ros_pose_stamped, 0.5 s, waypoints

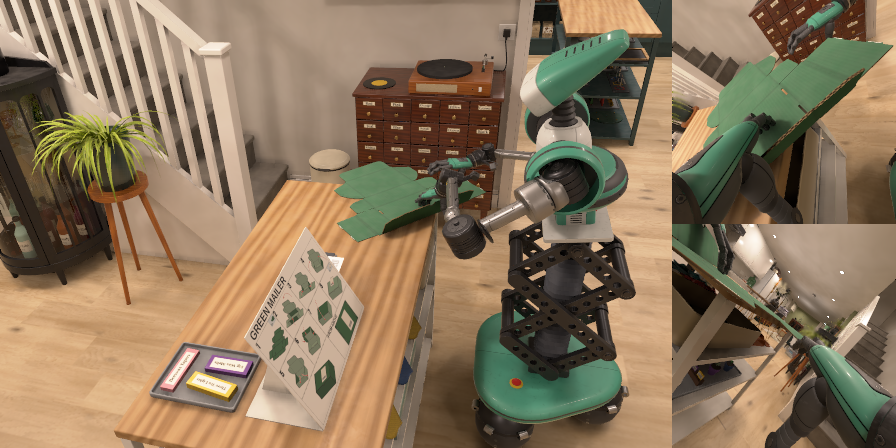R 418 -451 729, 51 27 -82, 72 38 58, 96, tips 15 -36 106, 21 129 107, 4 130 109, -12 131 104, -30 124 84. L 403 -82 805, -3 5 -100, -60 80 6, 96, tips 15 35 107, 21 -129 108, 4 -130 109, -13 -130 105, -30 -124 85. Base. Camera 248 1603 1884, 25 -80 -55, -96 -26 -6
right_pose: {position: {x: 0.4176, y: -0.4507, z: 0.7291}, orientation: {x: 0.491, y: 0.817, z: 0.258, w: 0.156}}
right_gripper: {position: 0.0960}
right_thumb: {thumb_x: 0.0148, thumb_y: -0.0363, thumb_z: 0.1061}
right_index: {index_x: 0.0209, index_y: 0.1294, index_z: 0.1068}
right_middle: {middle_x: 0.0039, middle_y: 0.1302, middle_z: 0.1086}
right_ring: {ring_x: -0.0122, ring_y: 0.1306, ring_z: 0.1039}
right_little: {little_x: -0.0304, little_y: 0.1243, little_z: 0.0843}
left_pose: {position: {x: 0.4029, y: -0.0820, z: 0.8049}, orientation: {x: 0.315, y: -0.949, z: -0.029, w: 0.007}}
left_gripper: {position: 0.0960}
left_thumb: {thumb_x: 0.0147, thumb_y: 0.0355, thumb_z: 0.1072}
left_index: {index_x: 0.0208, index_y: -0.1285, index_z: 0.1079}
left_middle: {middle_x: 0.0040, middle_y: -0.1295, middle_z: 0.1086}
left_ring: {ring_x: -0.0128, ring_y: -0.1296, ring_z: 0.1055}
left_little: {little_x: -0.0301, little_y: -0.1235, little_z: 0.0853}
base: {forward: 0.0000, left: 0.0000, turn_left: 0.000}

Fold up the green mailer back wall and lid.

right_pose: {position: {x: 0.4165, y: -0.4485, z: 0.7209}, orientation: {x: 0.488, y: 0.816, z: 0.268, w: 0.158}}
right_thumb: {thumb_x: 0.0150, thumb_y: -0.0366, thumb_z: 0.1068}
right_index: {index_x: 0.0210, index_y: 0.1294, index_z: 0.1076}
right_middle: {middle_x: 0.0039, middle_y: 0.1295, middle_z: 0.1086}
right_ring: {ring_x: -0.0122, ring_y: 0.1305, ring_z: 0.1040}
right_little: {little_x: -0.0304, little_y: 0.1251, little_z: 0.0832}
left_pose: {position: {x: 0.4021, y: -0.0803, z: 0.7951}, orientation: {x: 0.314, y: -0.948, z: -0.057, w: 0.020}}
left_thumb: {thumb_x: 0.0147, thumb_y: 0.0356, thumb_z: 0.1070}
left_index: {index_x: 0.0208, index_y: -0.1284, index_z: 0.1080}
left_middle: {middle_x: 0.0049, middle_y: -0.1268, middle_z: 0.1121}
left_ring: {ring_x: -0.0127, ring_y: -0.1296, ring_z: 0.1054}
left_little: {little_x: -0.0301, little_y: -0.1248, little_z: 0.0843}
